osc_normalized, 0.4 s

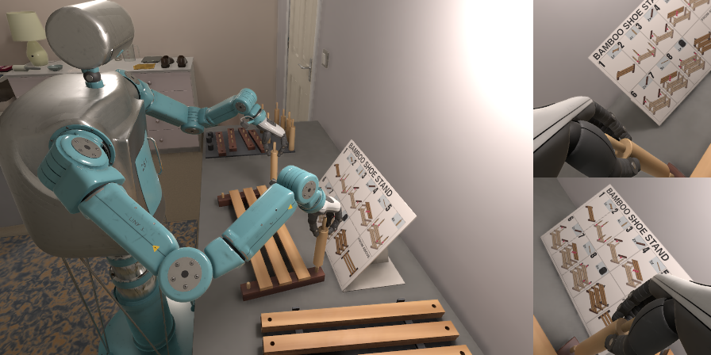R 584 -244 201, 0 1 -100, 94 35 0, 18, tips 14 30 124, 21 61 125, 4 64 125. L 547 187 202, 0 -2 -100, -99 15 0, 20, tips 15 -29 124, 21 -64 125, 4 -63 124. Base. Camera 326 -810 767, 16 82 -55, 98 -19 0

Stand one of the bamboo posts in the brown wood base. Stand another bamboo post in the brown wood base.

[0.007, 0.033, -0.090, 0.025, -0.017, 0.015, 0.93, 0.000, 0.000, 0.000, 0.000, 0.000, 0.000, 0.000, 0.000, 0.000, 0.000, 0.010, -0.092, -0.014, 0.010, 0.009, 0.90, -0.013, 0.002, 0.005, 0.000, 0.000, 0.000, 0.000, 0.000, 0.000, 0.000, 0.000, 0.000]
